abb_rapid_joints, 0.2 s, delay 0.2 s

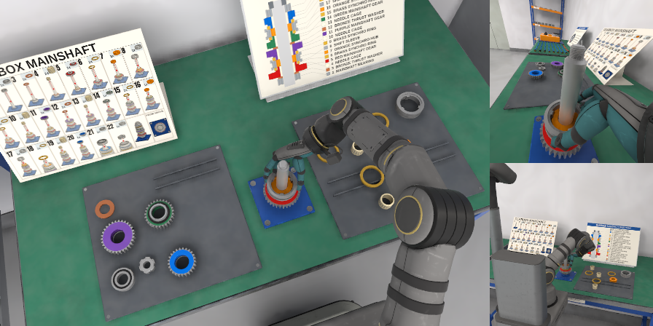R joints 37 52 30 80 25 71 -70, 482 14 82, -48 33 -81, 56 83 0, 43, tips 11 1 104, 13 74 105, 5 38 53. Torso joints 508. Base. Camera 151 165 983, 41 -9 -91, -31 -95 -5
MoveAbsJ [37.1,52.4,29.9,79.8,24.7,71.1,-69.7], vmax, fine, tool0;
g_MoveTo 42.5;
Set_thumb [11.1,0.9,104.5];
Set_index [12.6,74.5,105.0];
Set_middle [5.5,37.6,53.0];
Set_torso [508.0];
Set_base [0.0,0.0,0.0];

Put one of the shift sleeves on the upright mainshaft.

MoveAbsJ [37.0,53.4,29.6,79.7,24.5,70.4,-70.4], vmax, fine, tool0;
g_MoveTo 27.3;
Set_thumb [13.3,23.4,103.7];
Set_index [14.0,53.5,104.1];
Set_middle [5.5,37.7,53.0];
